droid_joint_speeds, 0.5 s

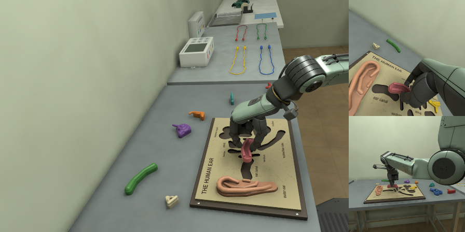R joints -35 -1 102 -32 -76 53, 520 191 79, 5 -2 -100, 95 -29 5, 9, tips 19 36 148, 21 76 150, 8 54 76, -13 52 68. Torso joints 830. Camera 547 853 583, 22 -84 -50, -97 -17 -14

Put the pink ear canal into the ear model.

[-0.11, 0.08, -0.20, -0.02, 0.11, 0.05, 1.00, 0.000, 0.000, 0.000, 0.000, 0.000, 0.000, 0.000, 0.000, 0.000, 0.000, 0.000, 0.000, 0.000]
